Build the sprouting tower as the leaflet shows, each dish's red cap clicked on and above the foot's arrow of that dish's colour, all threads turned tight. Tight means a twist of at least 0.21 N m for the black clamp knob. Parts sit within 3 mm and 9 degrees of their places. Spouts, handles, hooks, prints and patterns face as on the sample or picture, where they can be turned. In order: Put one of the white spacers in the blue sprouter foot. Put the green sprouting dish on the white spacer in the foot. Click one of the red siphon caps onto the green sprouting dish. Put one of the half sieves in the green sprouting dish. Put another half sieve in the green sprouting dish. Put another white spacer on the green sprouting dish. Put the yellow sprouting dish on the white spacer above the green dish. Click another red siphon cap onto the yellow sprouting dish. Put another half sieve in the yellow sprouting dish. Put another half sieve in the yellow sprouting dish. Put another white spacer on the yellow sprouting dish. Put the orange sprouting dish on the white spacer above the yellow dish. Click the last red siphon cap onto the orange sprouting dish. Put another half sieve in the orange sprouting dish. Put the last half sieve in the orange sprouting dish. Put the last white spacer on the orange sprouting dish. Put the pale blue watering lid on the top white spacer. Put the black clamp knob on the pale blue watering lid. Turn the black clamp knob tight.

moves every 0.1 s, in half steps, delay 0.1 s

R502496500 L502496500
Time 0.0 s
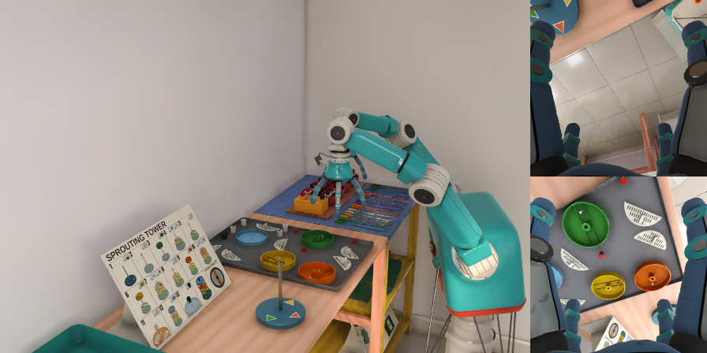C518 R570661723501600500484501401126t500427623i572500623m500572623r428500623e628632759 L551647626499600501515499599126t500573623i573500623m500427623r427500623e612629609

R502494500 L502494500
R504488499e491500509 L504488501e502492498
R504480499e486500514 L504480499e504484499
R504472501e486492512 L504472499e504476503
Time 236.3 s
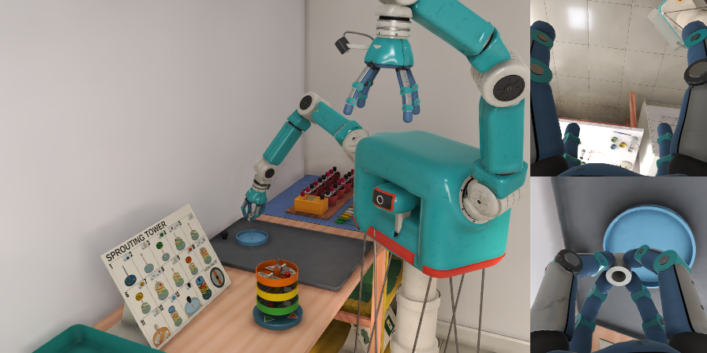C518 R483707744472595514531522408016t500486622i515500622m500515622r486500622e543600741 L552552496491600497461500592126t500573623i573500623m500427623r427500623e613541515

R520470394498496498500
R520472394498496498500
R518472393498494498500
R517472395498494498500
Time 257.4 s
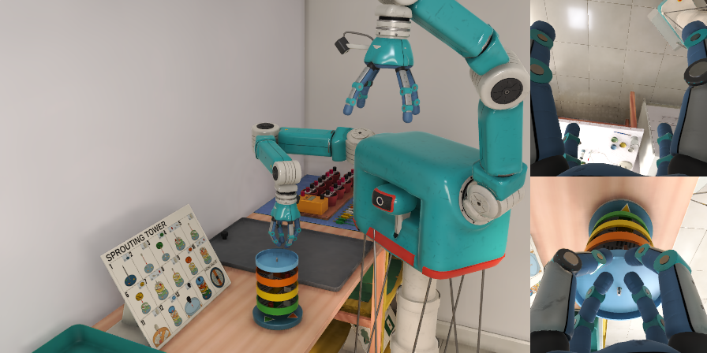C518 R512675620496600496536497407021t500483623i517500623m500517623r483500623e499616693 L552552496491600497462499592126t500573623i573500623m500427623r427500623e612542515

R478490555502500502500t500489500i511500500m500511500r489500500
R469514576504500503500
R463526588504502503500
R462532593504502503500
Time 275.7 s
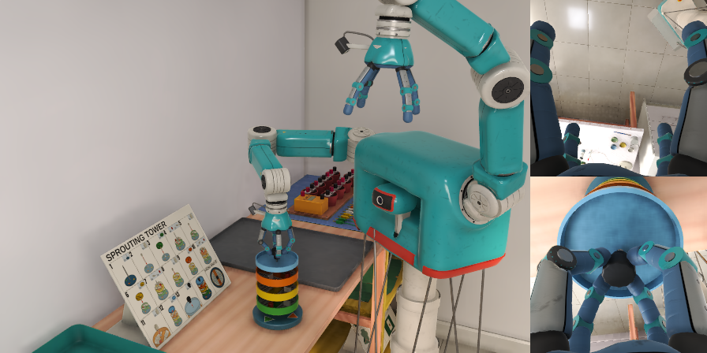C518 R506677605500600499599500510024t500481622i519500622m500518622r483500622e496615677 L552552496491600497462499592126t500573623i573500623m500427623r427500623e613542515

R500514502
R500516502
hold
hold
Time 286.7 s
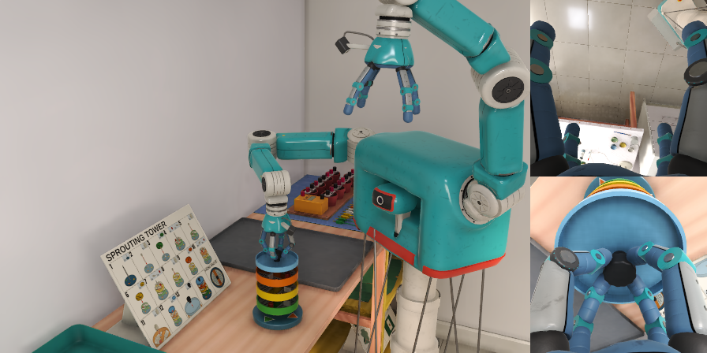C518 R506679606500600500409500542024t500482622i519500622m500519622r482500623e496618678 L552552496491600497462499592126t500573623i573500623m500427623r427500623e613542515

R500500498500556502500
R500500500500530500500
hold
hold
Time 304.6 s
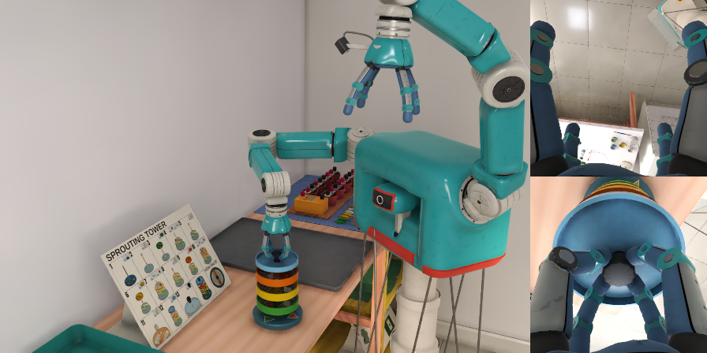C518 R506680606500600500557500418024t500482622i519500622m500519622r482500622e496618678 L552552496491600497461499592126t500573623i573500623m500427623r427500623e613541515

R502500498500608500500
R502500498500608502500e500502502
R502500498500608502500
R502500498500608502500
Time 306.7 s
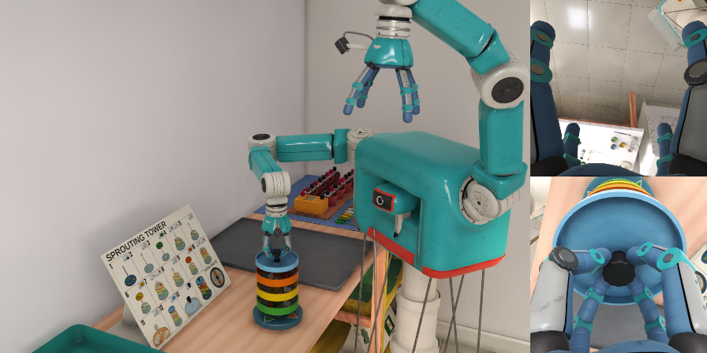C518 R506680606500600500429500570024t500482622i519500623m500519623r481500623e496621678 L552552496491600497462500592126t500573623i573500623m500427623r427500623e613542515

R500496500500432500500t500497500i503500500m500503500r497500500
R502498500500410500500t500496500i504500500m500503500r497500500
R502498500500400500500
R502496500500394498500m500502500r497500500
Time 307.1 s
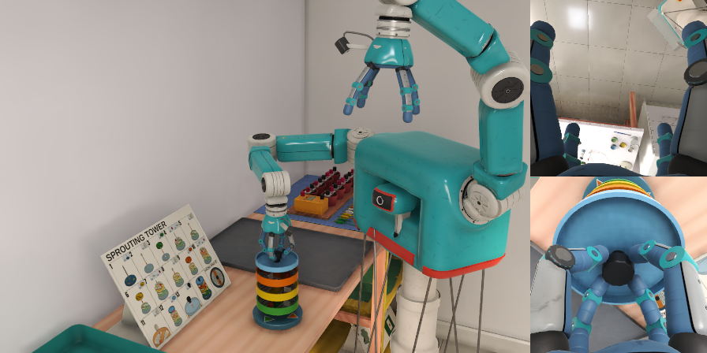C518 R506679606500600500404500529031t500478623i522500623m500522623r478500623e496621678 L552552496491600497462499592126t500573623i573500623m500427623r427500623e613542515

R502496500500392498500t500498500i502500500m500502500e500492500
R502498500500390500500m500502500r498500500
R500498500500390500500
R502498500500392498500i501500500
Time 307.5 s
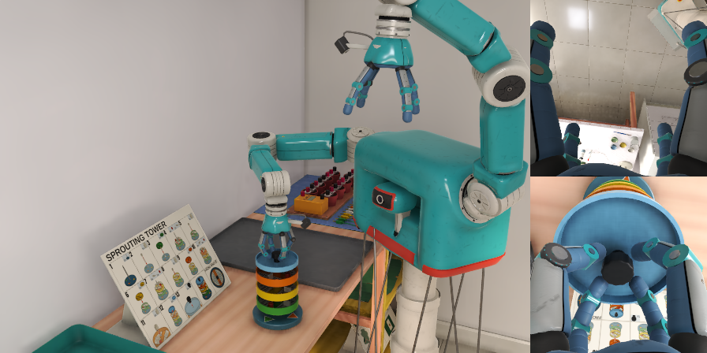C518 R506679606500600500413500451036t500475623i525500623m500524623r475500623e496620678 L552552496491600497462499592126t500573623i573500623m500427623r427500623e613541514

R502498500500392498500
R502498502500392500500e500492500
R502498502500390500500 Le496506499
R502496500500392500500
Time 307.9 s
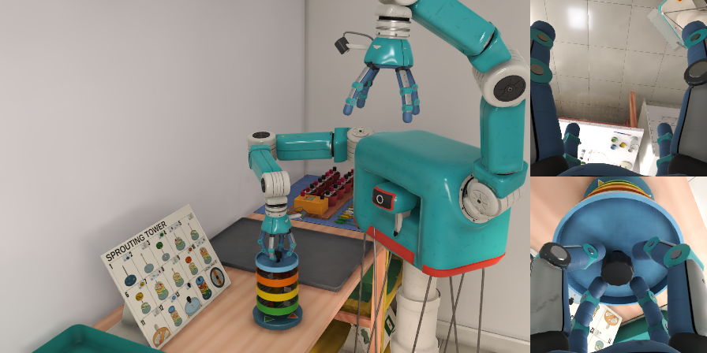C518 R506679606500600500476500403037t500475623i525500623m500525623r475500623e496619678 L552552496491600497462499592126t500573623i573500623m500427623r427500623e613541514

R500496500500390500500
R500496500500390500500
R502498500500392500500e500494500
R502498500500390500500
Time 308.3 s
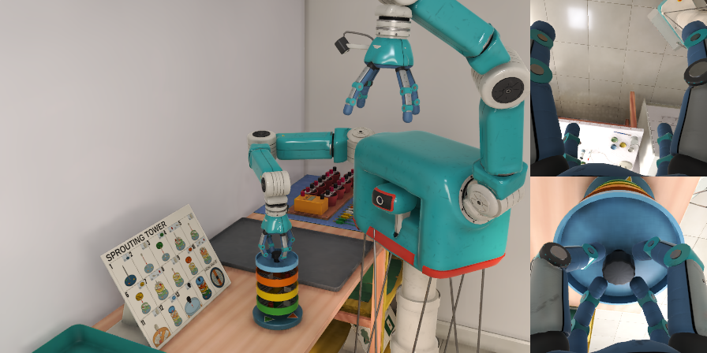C518 R506679606500600500554500416037t500475623i525500623m500525623r475500623e496619678 L552552496491600497461499592126t500573623i573500623m500427623r427500623e613542514

R502498500500390500500
R502498500502392498500
R502498500500392498500
R500498500500392500500e498492500
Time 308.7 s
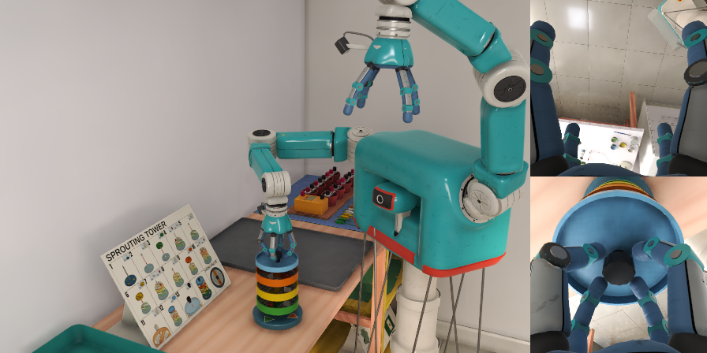C518 R506679606500600500598500482037t500475623i525500623m500525623r475500623e496618677 L552552496491600497461499592126t500573623i573500623m500427623r427500623e613541514

R502498502500390500500
R502496502500392500500
R500496500500396500500
R502498500500402498500t500503500i496500500m500496500r504500500
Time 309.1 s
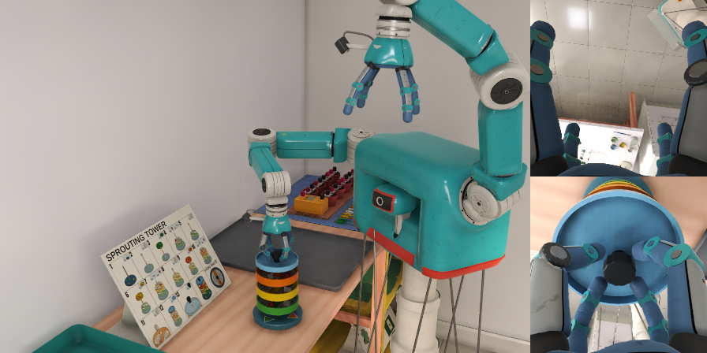C518 R506679606500600500580500560037t500475623i525500623m500525623r475500623e496617677 L552552496491600497461499592126t500573623i573500623m500427623r427500623e612542515

R502498500500422498500t500504500m500495500r505500500
R502496502500446500500t500504500i496500500r505500500
R502496502500470500500t500504500i496500500m500495500r505500500e500490500
R500498500500492500500t500504500i496500500m500495500r505500500
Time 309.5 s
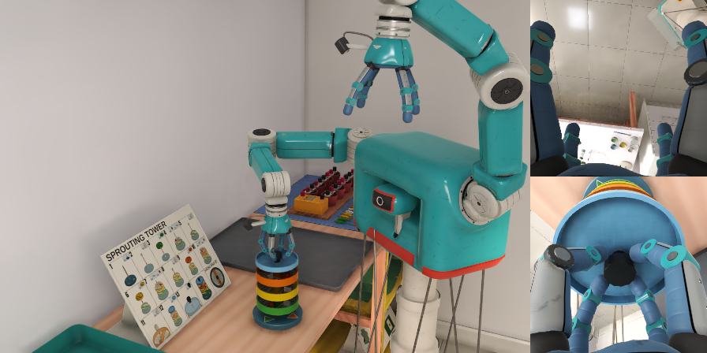C518 R506679606500600500534500594030t500478623i522500623m500522623r479500623e496617677 L552552496491600497461499592126t500573623i573500623m500427623r427500623e612542515

R500498500500518500500t500504500i496500500m500495500r505500500
R502498500500542502500t500501500i499500500m500498499r502500499
R500500500500568502500t500510495i485500492m500483491r517500491
R500502500500588500500t500520489i471500482m500470481r530500481
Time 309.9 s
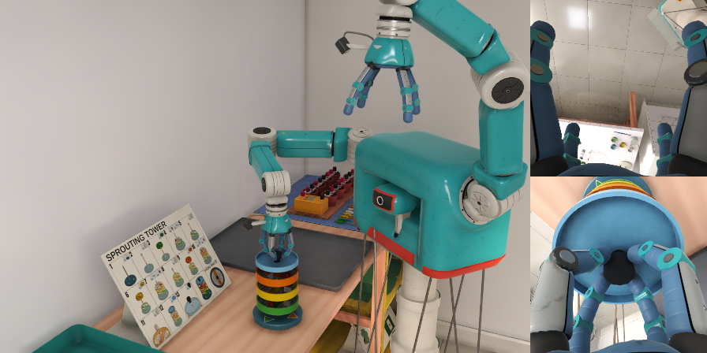C518 R506679606500600500543500590026t500480623i520500624m500520624r480500624e496616677 L552552496491600497462499592126t500573623i573500623m500427623r427500623e612542515

R500502500500600500500t500526483i464500473m500463472r537500472
R502502500500604502500
R502504500500606502500t500524484i466500475r535500473
R502506500500608500500
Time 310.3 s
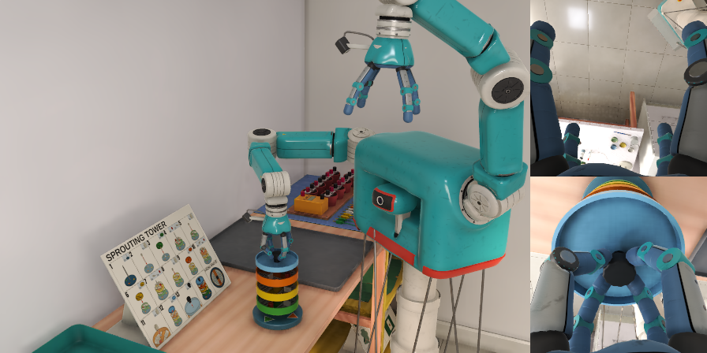C518 R506680606500600500592500540023t500483622i518500622m500518623r483500623e496617677 L552552496491600497462499592126t500573623i573500623m500427623r427500623e612542515

R502506500500606500500
R502508500500606500500
R502508500500608500500e500504498
R502510500500606500500
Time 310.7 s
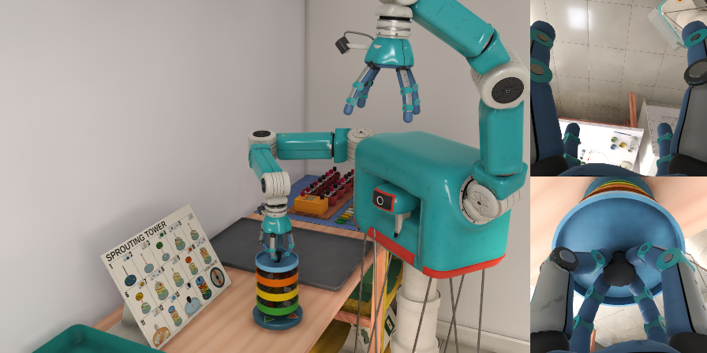C518 R506680606500600500592500462022t500483622i518500622m500518622r483500622e496619678 L552552496491600497462499592126t500573623i573500623m500427623r427500623e612542515

R502510500500606500500
R502510500502608500500
R502510498502608500500
R502510498500608500500m500465474r535500474
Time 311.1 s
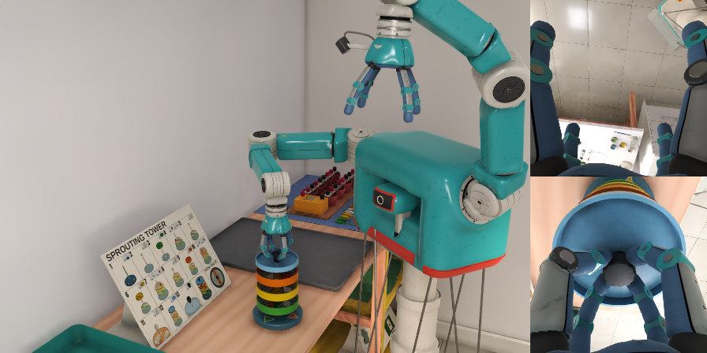C518 R506680606500600500537500407022t500482622i518500622m500518622r483500622e496619678 L552552496491600497461499592126t500573623i573500623m500427623r427500623e613542515

R502510500500608500500
R502510498500610500500e500506498
R502510498500610500500
R502510498500608500500
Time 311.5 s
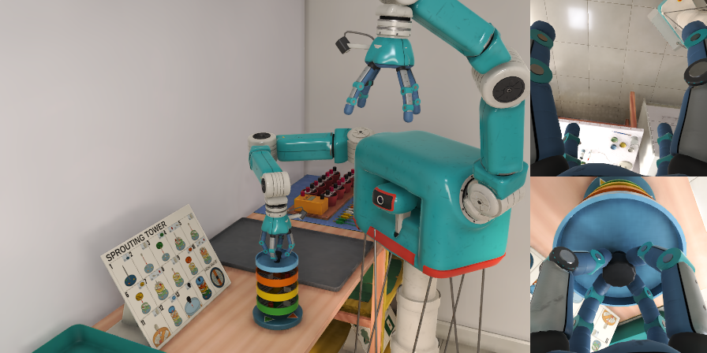C518 R506680606500600500459500409022t500482622i518500622m500518622r483500622e496620678 L552552496491600497462500592126t500573623i573500623m500427623r427500623e613542515

R500510502502608500500
R499510504502608500500
R499510504500610500500
R499510504500610500500
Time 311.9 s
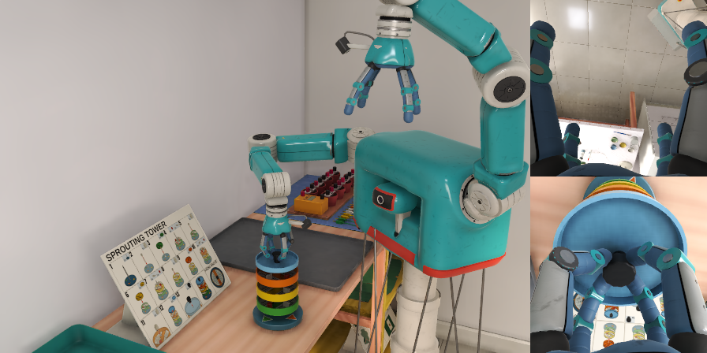C518 R506680606500600500406500465022t500482622i518500622m500518622r483500622e496621678 L552552496491600497461499592126t500573623i573500623m500427623r427500623e613541515

R499510504502604500500
R501510504502598500500e500506500
R501510504500580500500
R501510504500558500500
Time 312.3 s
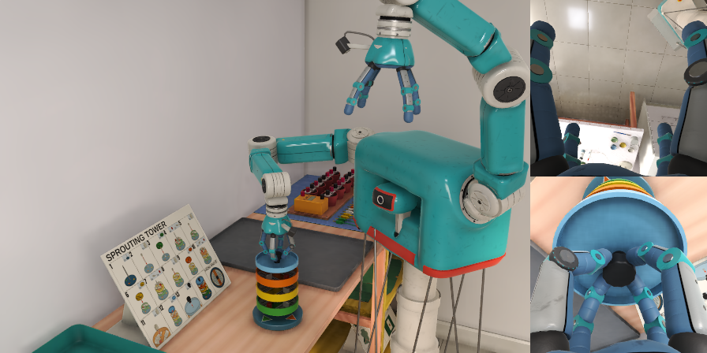C518 R506680606500600500408500539022t500483622i518500622m500518622r483500622e496623678 L552552496491600497461499592126t500573623i573500623m500427623r427500623e613542515

R501510504502534500500
hold
hold
hold
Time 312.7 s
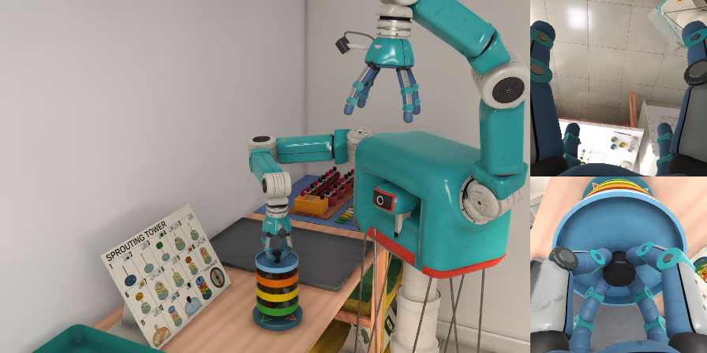C518 R506680606499600500421500561023t500483622i518500622m500518622r483500622e496623678 L552552496491600497462499592126t500573623i573500623m500427623r427500623e613542515

R501510504500522498500
R501510504500536498500
R499510504500528500500
hold
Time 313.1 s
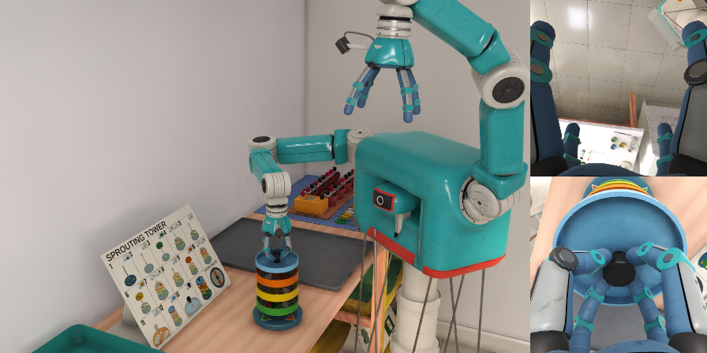C518 R506680606500600499429501570023t500482622i518500622m500518622r483500622e496623678 L552552496491600497462499592126t500573623i573500623m500427623r427500623e613542515

hold
R502510502502504498500
hold
Rt500519489i473500483m500472483r528500482
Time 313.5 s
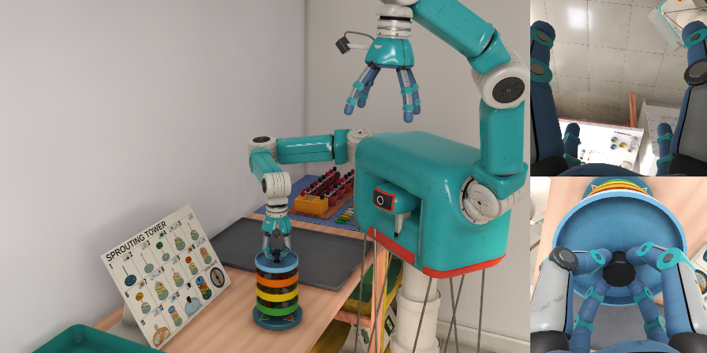C518 R506680606500600499432500573022t500483622i518500622m500518622r483500622e496624678 L552552496491600497462499592126t500573623i573500623m500427623r427500623e613542515

R502508502t500507497i490500496m500489496r511500496
R502506502500502500500t500499500i501500500m500501500r499500500
R502504502t500498500i502500500m500502500r498500500
R502502502500500500500t500497500i503500500m500502500r497500500
R500498500t500496500i503500500m500503500r497500500
R500494498t500486500i513500500m500513500r486500500
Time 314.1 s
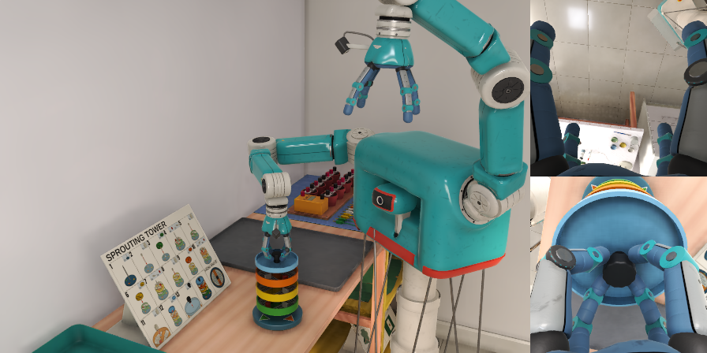C518 R506680606500600499433500574028t500479622i521500622m500521623r480500623e496624678 L552552496491600497461499592126t500573623i573500623m500427623r427500623e613542515

R502488498498498500500t500485501i515500501m500515500r484500500
R502482500i512500501r487500500
R502464500
R502444502500498502500
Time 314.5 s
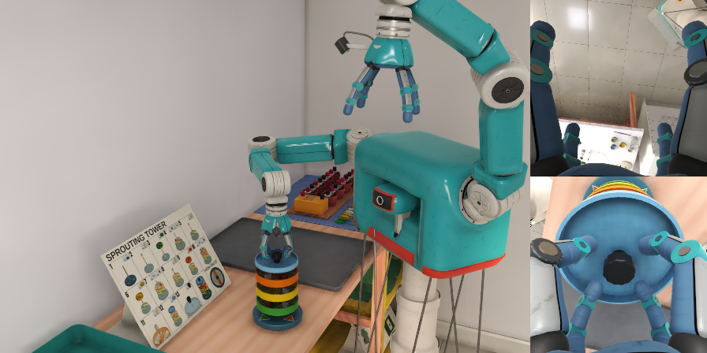C518 R506678605500600499432501573055t500465623i534500623m500534623r466500623e496623678 L552552496491600497461499592126t500573623i573500623m500427623r427500623e613542515

R503440519500492500500
R505446537500484500500
R505462559500474500500
R507478576500468500500
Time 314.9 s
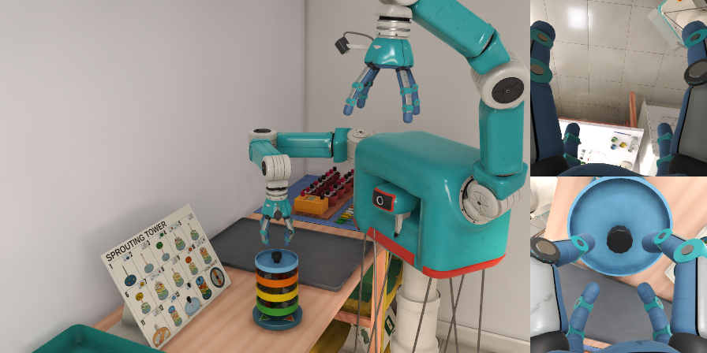C518 R506667609499600498427501569060t500463623i536500623m500536623r463500623e497616682 L552552496491600497461499592126t500573623i573500623m500427623r427500623e613542515

R508488584502464500500
R508488584502462500500
R507490576500466498500
R506490566500472500500
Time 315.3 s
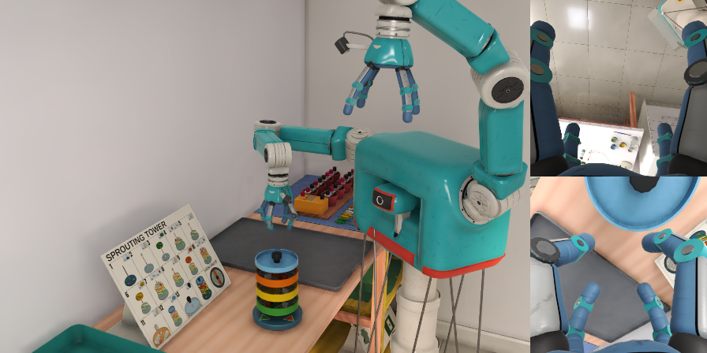C518 R508664627499600499412500547060t500463623i536500623m500536623r463500623e501613699 L552552496491600497462499592126t500573623i573500623m500427623r427500623e613542515

R505492547500480500500
R502494529500486500500
R502498512
R501498504
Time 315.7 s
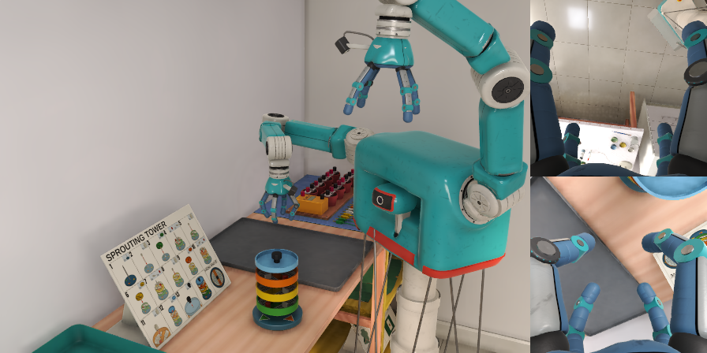C518 R508662637499600498405500532060t500463623i536500623m500536623r463500623e507611711 L552552496491600497462499592126t500573623i573500623m500427623r427500623e613542515

hold
hold
hold
hold
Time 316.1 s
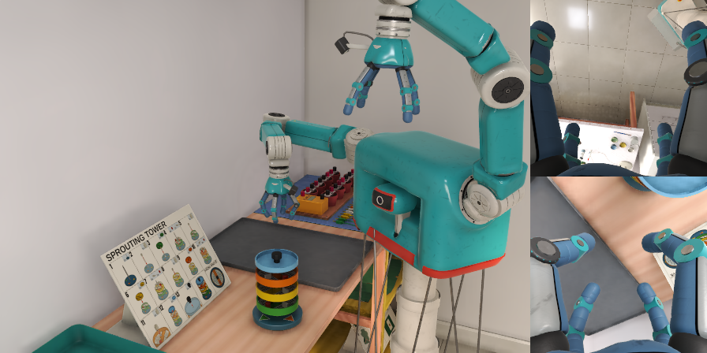C518 R508662638499600498405500532060t500463623i536500623m500536623r463500623e508611711 L552552496491600497462499592126t500573623i573500623m500427623r427500623e613542515

hold
hold
hold
hold
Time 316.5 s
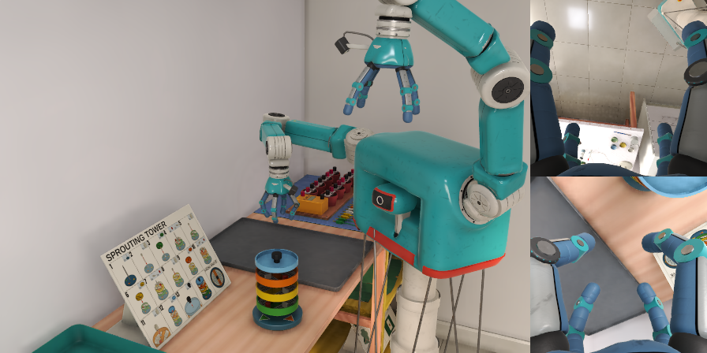C518 R508662638499600499405500532060t500463623i536500623m500536623r463500623e508611711 L552552496491600497462499592126t500573623i573500623m500427623r427500623e613542515

done
